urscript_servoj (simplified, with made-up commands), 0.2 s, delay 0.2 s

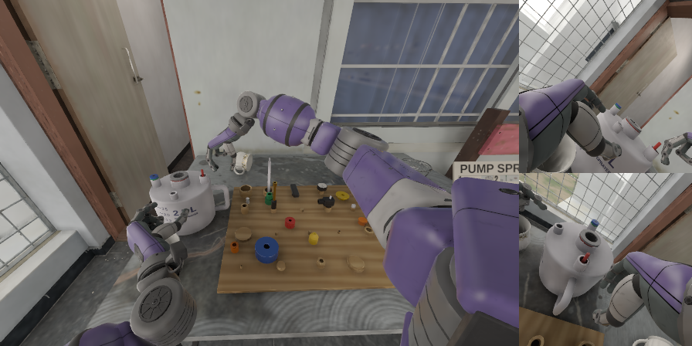R joints 116 61 -65 72 96 -71 -27, 622 -372 156, 0 -1 -100, 83 56 -1, 38, tips 15 20 124, 24 73 125, 6 73 125, -10 40 66. L joints 87 11 -83 106 -35 -75 158, 560 -159 148, 61 -78 -13, -79 -59 -19, 41, tips 15 -8 125, 15 -86 126, 6 -44 75, -10 -40 66. Torso joints 286. Base. Head -48 31. Camera 182 -67 442, 58 -64 -51, -74 -67 0
right: servoj([2.0170, 1.0696, -1.1369, 1.2569, 1.6679, -1.2362, -0.4638])
right: rq_move(154)
right: set_thumb([0.015, 0.020, 0.124])
right: set_index([0.024, 0.073, 0.125])
right: set_middle([0.006, 0.073, 0.125])
right: set_ring([-0.010, 0.040, 0.066])
left: servoj([1.5174, 0.1871, -1.4464, 1.8539, -0.6025, -1.3021, 2.7500])
left: rq_move(146)
left: set_thumb([0.015, -0.008, 0.125])
left: set_index([0.015, -0.086, 0.126])
left: set_middle([0.006, -0.044, 0.075])
left: set_ring([-0.010, -0.040, 0.066])
set_torso([0.286])
set_base([0.000, 0.000, 0.0000])
set_head([-0.8378, 0.5356])

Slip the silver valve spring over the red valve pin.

right: servoj([1.8174, 1.2538, -1.1398, 1.3848, 1.7708, -1.0722, -0.5686])
right: set_thumb([0.015, 0.020, 0.125])
right: set_index([0.024, 0.072, 0.125])
left: servoj([1.5160, 0.1867, -1.4472, 1.8522, -0.6043, -1.3020, 2.7516])
left: set_index([0.016, -0.085, 0.125])
set_base([0.000, 0.000, -0.0001])
set_head([-0.8365, 0.5355])
